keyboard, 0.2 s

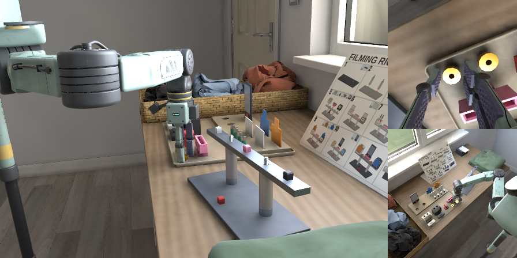R -46 350 930, 0 100 0, 24 0 97, 38. Base. Camera 376, -1 29 96, 100 5 0

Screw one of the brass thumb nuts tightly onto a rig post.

> x20
